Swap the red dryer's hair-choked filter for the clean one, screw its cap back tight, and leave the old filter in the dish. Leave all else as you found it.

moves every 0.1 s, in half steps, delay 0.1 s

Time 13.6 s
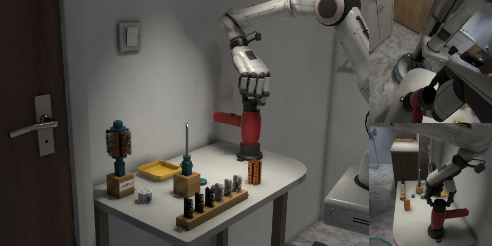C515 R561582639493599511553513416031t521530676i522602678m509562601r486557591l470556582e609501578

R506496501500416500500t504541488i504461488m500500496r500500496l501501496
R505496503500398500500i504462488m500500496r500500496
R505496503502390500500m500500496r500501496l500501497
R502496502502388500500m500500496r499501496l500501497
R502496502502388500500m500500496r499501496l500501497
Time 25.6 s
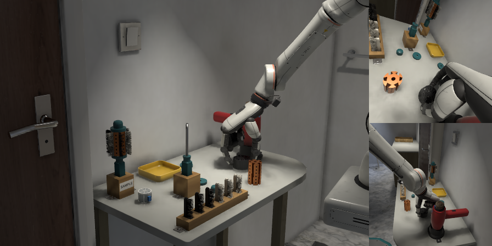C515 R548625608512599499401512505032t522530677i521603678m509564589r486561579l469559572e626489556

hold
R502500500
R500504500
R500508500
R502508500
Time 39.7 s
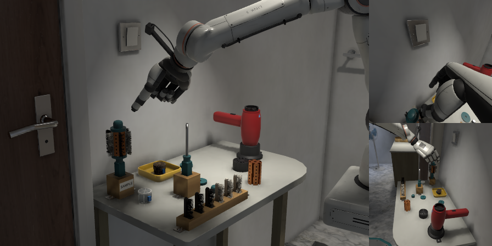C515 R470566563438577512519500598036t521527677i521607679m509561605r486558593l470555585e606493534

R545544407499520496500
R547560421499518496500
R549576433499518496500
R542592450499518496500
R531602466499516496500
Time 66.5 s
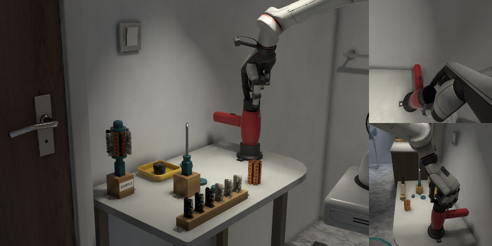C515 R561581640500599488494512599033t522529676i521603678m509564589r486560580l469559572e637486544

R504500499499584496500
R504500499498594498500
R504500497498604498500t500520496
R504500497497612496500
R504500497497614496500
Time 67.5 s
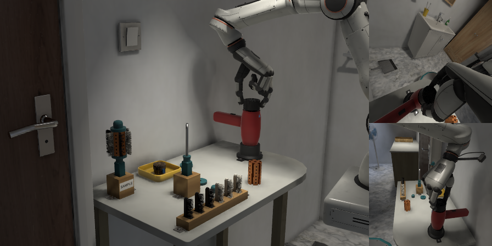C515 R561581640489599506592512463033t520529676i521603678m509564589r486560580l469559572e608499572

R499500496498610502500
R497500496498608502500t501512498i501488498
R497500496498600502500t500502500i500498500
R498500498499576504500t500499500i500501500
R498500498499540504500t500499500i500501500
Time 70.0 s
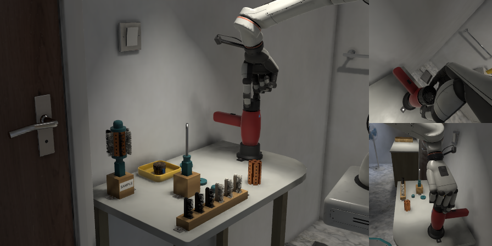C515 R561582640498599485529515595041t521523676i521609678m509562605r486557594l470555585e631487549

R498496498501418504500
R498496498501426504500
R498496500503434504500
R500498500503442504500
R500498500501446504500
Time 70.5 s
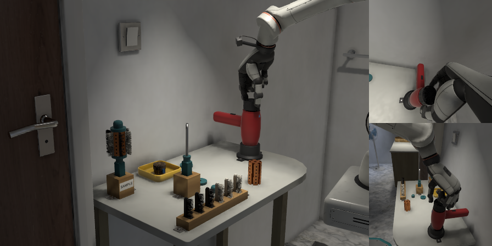C515 R560581640507599487461514591041t521523676i521609678m509562605r486557594l470555585e638486544

R500498500499446504500
R498498500499446504500
R498498500498446502500
R500498498498446502500
R500498498498446502500
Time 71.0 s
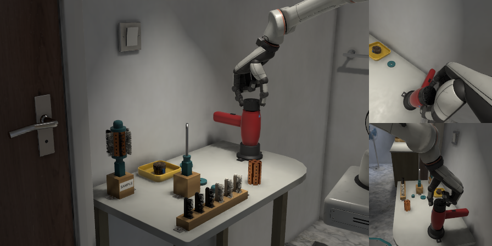C515 R560581640512599492421515559041t521523676i521609678m509562605r486557594l470555585e637486547

R500500498498442502500
R500500498498438502500
R500498498498438502500t500503500i500497500
R500498498498444502500t500506500i500494500
R500500498498456502500
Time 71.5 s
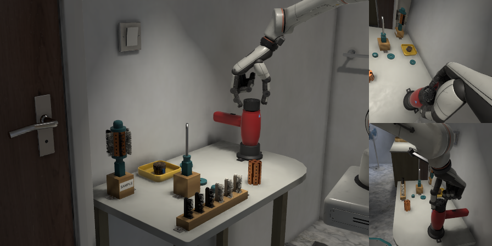C515 R560581639514599500401514508038t521526676i521607678m509562605r486557594l470555585e633488555

R500500500498474500500t500505500i500494500
Rt500499500i500494500
Rt500506500i500493499m500500499r500500499
Rt501522496i502479495m500500496r500500496l501501497
Rt502538490i504466489m500500495l501501496
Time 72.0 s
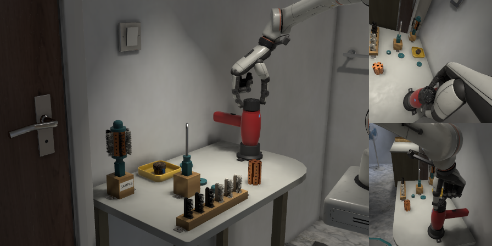C515 R560581640514599501401514496033t522528677i521602678m509562604r486557593l470555584e631488558

Rt503542488i505461487m500500495r500500496
R502498498500502500500t503543487i506460487m500500495r500500496l501501496
R502498500500520500500m500500496r500500496
R502498502500542500500m500500496r500500496l501501497
R502498500500554500500m500500496r500501496l500501497
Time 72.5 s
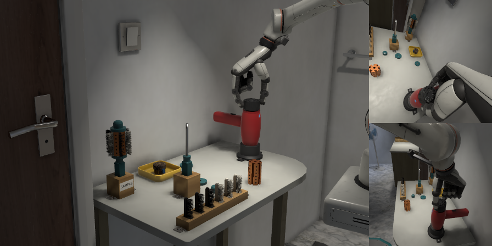C515 R560581640514599498402514512031t520530677i524602678m509562596r486557586l470557578e633488555

R502498500502558500500m500500496r500501496l500501497
R502500500502562498500t506542487m500500496r499501496l500501497
R502500500502560498500m500501496r499501496l500501497
R502498500502556498500
R502498500502554498500
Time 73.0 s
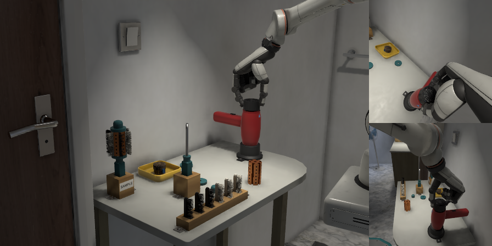C515 R560581640510599491424514563031t520530676i524602678m509563590r486559581l469559573e637486546

R502500500502556498500t507541487m500501499r500502499l500501499
R502500500502556498500
R502498500500556498500
R502498500500556498500
R502500500499556496500
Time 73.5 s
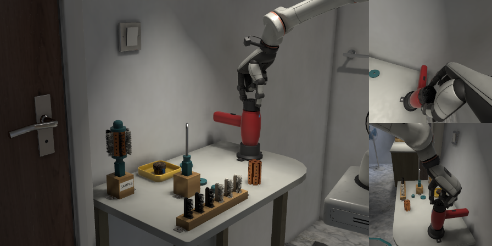C515 R561582640503599487466513593032t521530676i524602678m509564589r486560580l469560572e638486543

R502500498499560496500
R502500498499570496500
R502500498499578496500
R504500497500590498500
R504500497498604498500t507541487r499501499
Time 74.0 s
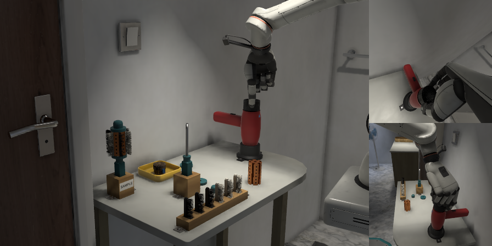C515 R561582640494599488535513593032t521530676i524602678m509564589r486560580l469560572e632487548

R504500497497610496500
R502500498497610496500
R502500498498610498500
R502500498498610498500
R502500498498610498500
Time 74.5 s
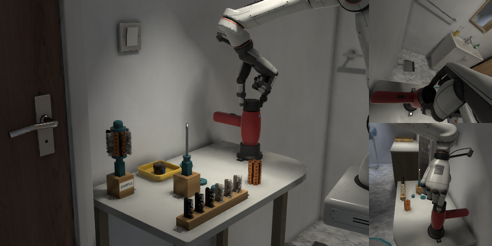C515 R561582639486599500598514515032t522530676i523602678m509564589r485561579l469560572e614493564

R500500498496610501500
R500500498498610502500
R500500498498612500500
R500500498498608502500
R500500500498600502500t505537490i503463489
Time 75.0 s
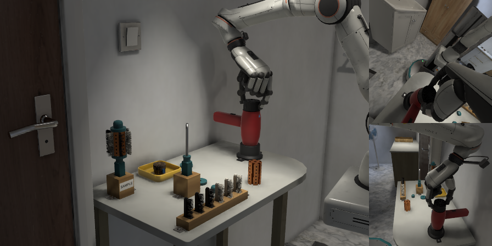C515 R560582639492599512562514423031t523530676i523602678m509564589r485561579l469560572e608501578

R502500500498580502500t502517497i500483497
R502500500500558502500t500499500i501500500
R502500500501532504500i502501500
R502500500t500499500i501501500
R502500500500502502500t501499500i500501500
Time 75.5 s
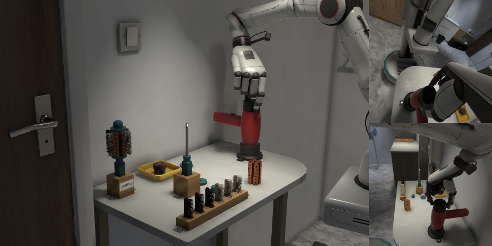C515 R560582639498599514521514403035t522528676i524605679m509564589r485561579l469560572e611501580

Rt501497500i500503500
Rt500494500i499506500m500498507r500498506l501497504
Rt500495500i499506499m500499508r500498505l500498504
Rt499498500i498502499m500500508r500497510l500498506
R502498498500492500500i499499500m500500509l501499503
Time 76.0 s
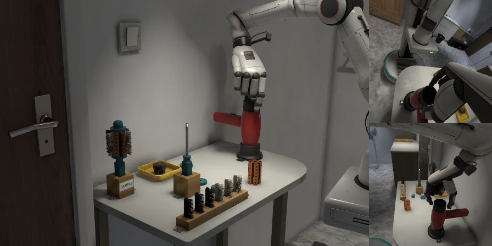C515 R560582639497599514521514403043t522523677i522611678m509563597r485558585l468558577e611501580

R504498497500470500500t499501500m500499508r500500505l502497505
R504498499500446500500r500500503l502498505
R504498499500422500500r500500503
R504498501500406500500m500500501r500500503
R504498501500396498500r500500502l500500502
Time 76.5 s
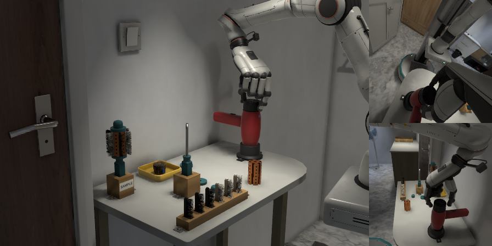C515 R561582639489599510570515430041t521523677i522609678m509562605r486557593l470555583e609500576

R504496501500392498500
R502498502500388498500
R500496502502388498500
R500496502502390500500
R501496504500388500500
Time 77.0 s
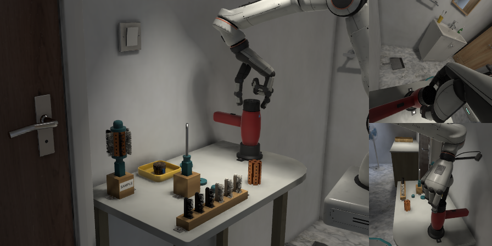C515 R561582640486599496595514526041t521523677i522609678m509562605r486557594l470555584e615493563

R501496504502390500500
R498496502502388502500
R498496498500388502500
R498496498502394502500
R498496500503406504500
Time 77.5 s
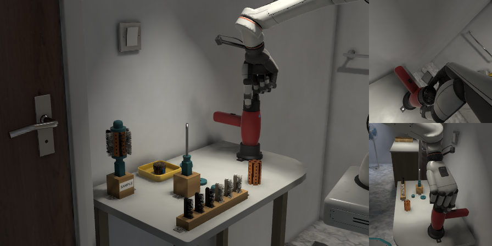C515 R561582640498599485524515596041t521523677i522609678m509562605r486557594l470555584e632487549

R498496500501422504500
R498498500501428504500
R500498500503436504500
R500496500503444504500
R500496498501446504500
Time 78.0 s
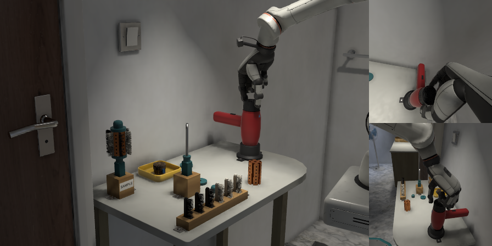C515 R560582640507599487459514590041t521523677i522609678m509562605r486557594l470555584e638486544

R500498498499448504500
R500498498498446502500
R498498500500446502500
R500500500499446504500
R500500498498444502500
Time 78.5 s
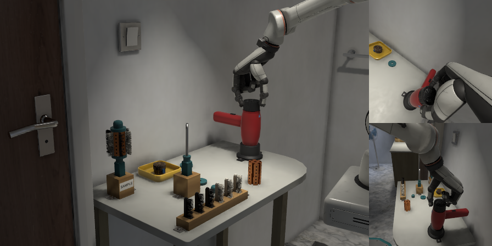C515 R560582640512599492420514558041t521523677i522609678m509562605r486557594l470555584e636486547

R500498498498442502500
R500498498498440502500
R500498498498440502500t500504500i500496500
R500498498498446502500t500506500i500494500
R502500498498456500500
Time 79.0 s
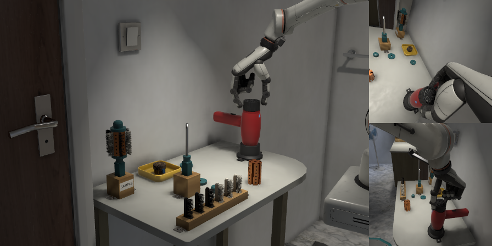C515 R560582639514599500401514507036t521526677i522606678m509562605r486557594l470555584e632488556

R502500498496478501500t500501500i500494500
Rt500507499i500491498
R500498500498500500500t501523496i502477495m500500496r500500496l501501497
Rt503538490i505463489m500499495l501501496
Rt504541488i506461487r500500496
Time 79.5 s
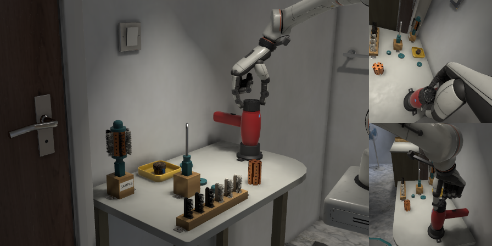C515 R560582639514599500401514496032t521529677i521602678m509561602r486557591l470556582e631488558

Rt504542488i506460487m500500495r500500496l501501496
R502498498500506500500m500500495r500500496
R502500498500524500500r500501496l501501497
R500500500500544498500m500500496r500501496l500501497
R502500500502556498500m500500496r500501496l500501497
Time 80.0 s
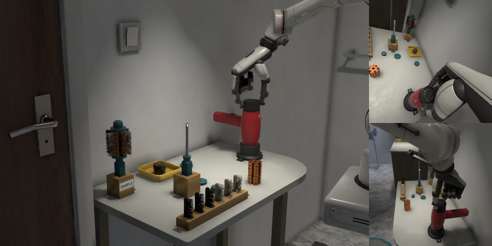C515 R560582640514599497402514514031t519530676i524602678m509561595r486558585l470557577e633488555

R502500500502560500500
R502500502502562500500t508542488m500501497r500501496l500501497
R502500502502560498500
R502500500502558498500m500502498r500501497l500501498
R502500500502556498500m500502498r499502498l500501499
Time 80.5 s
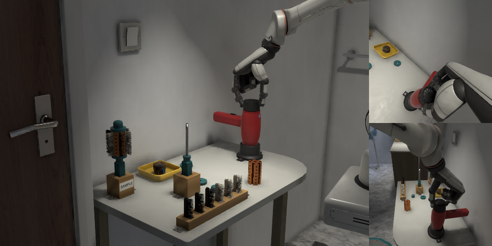C515 R560582640510599490425514565031t520530677i524602678m509562591r486559580l469559573e637486546

R502500500502556498500
R502500500502556498500
R502500498502556498500
R502500498502556498500
R502500500500556498500
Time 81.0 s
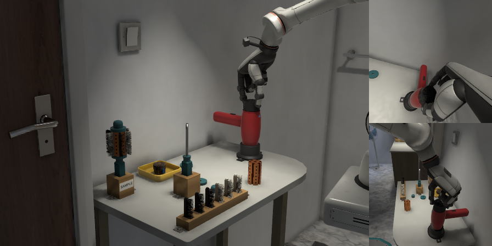C515 R560582640503599487469513594032t520530677i524602678m509564589r485560579l469559572e638486544

R504500499499564496500t509541488i503460487r500501500
R504500497499574496500
R502500498500582498500
R502500498500592498500
R504500497499604496500
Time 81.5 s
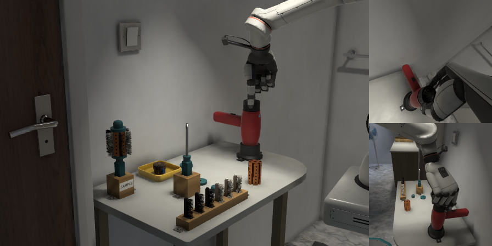C515 R561582640493599488539514591032t524530677i523602678m509564589r486561580l469559572e631487549

R502500498497612496500
R502500498498610498500t504542487
R502500498498612498500
R502502498498610498500
R502500498498586498500
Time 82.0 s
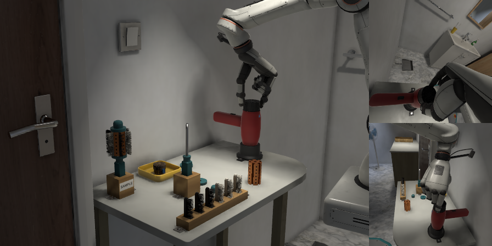C515 R561582639485599500598515511032t523530677i523602678m509564589r486561580l469559572e614494564

R502500498498560498500
R502500500498546498500
R502500500498544500500
R502500500498544500500
R502500498500546500500
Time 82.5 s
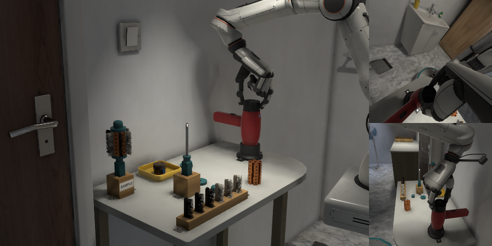C515 R561582639487599505592514463032t522530677i523602678m509564589r486561580l469559572e609498572

R502500498500546500500
R502500498500546500500
R502500498498544502500
R502500498498544502500
R502500498500546502500
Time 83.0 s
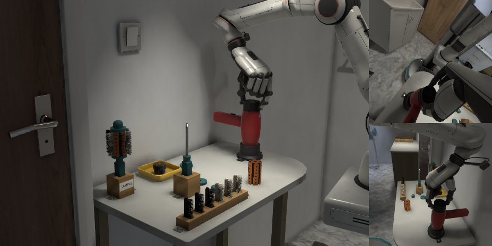C515 R561582639491599510569514429031t518531676i524602678m509564589r486561580l469559572e608501577

R499500496500546502500t512541488
R497500496498546502500t517541488
R502498500500486500500
Rt523541488
hold
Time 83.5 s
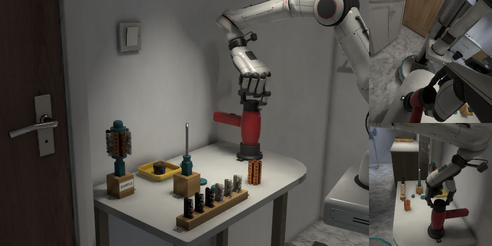C515 R560582639493599511562513423031t517531676i524602678m509564589r486561580l469559572e608501578

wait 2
R504500501t510524495i501477495
Rt501502500i500498500
Rt500499500i500501500
Rt501499500i500501500
R504502501t501499500i500502500
R502500502t501498500i500502500
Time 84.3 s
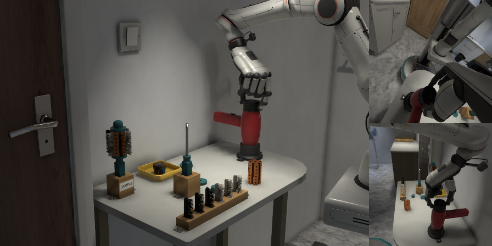C515 R561582639492599511562514422035t516528676i524604678m509564589r486561580l469559572e608501578

R502490500t502491500i499508500m500499505r500499502l500499502
R505478495502498500500t504487500i498515500m500498510r500499505l501497508
R513458482510484498500t504485500i498517500m500497511r500495507l501498505
R523442468518468497500i498511499m500499510r500498509l502496505
R533440456524458496500i499503499m500500506r500500505l501499506
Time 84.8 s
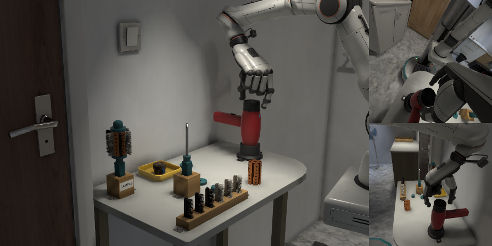C515 R563576638492598516568517428056t521514677i522621679m509561600r486558586l469557578e613496570

R538450451528450497500m500501504r500500506
R538460451528450499500r500500503
R540466451526450500500r500500503l500500502
R541472453525452502500r500500502
R541476454523454504500
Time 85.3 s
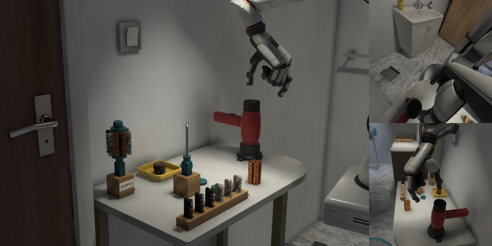C515 R572565626480592535591531472060t521510677i522622678m509562605r486558593l469556584e637486543

R540480459523454506500
R536484463521456507500
R528488473513470506500
R517492483507484503500
R507496493502494500500
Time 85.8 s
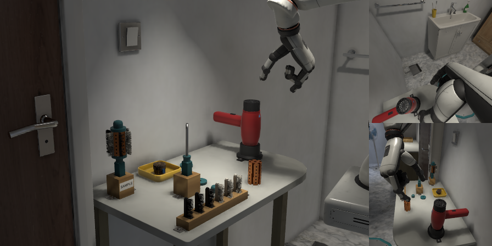C515 R581560617459582540591539513060t521510677i522622678m509562605r486557594l469555585e662490526

R502498498500498498500
hold
hold
hold
hold
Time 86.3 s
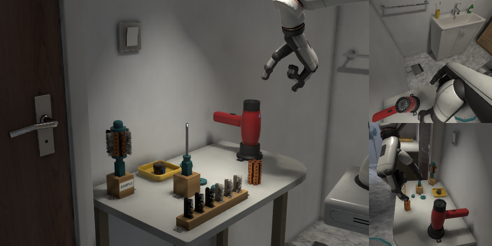C515 R581560616459582540591538515060t521510677i522622678m509562605r486557594l469555585e663490526

hold
hold
hold
hold
hold
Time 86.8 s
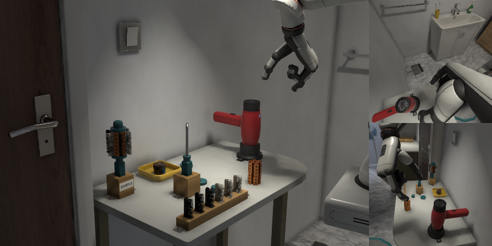C515 R581560616459582540591538515060t521510677i522622678m509562605r486557594l469555585e663490526

hold
hold
hold
hold
hold
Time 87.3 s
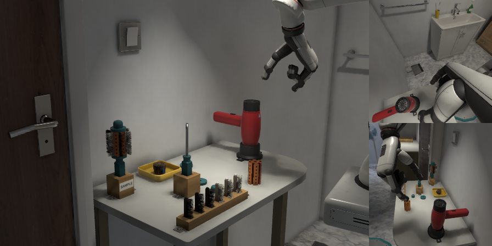C515 R581560616459582540591538515060t521510677i522622678m509562605r486557594l469555585e663490526

done
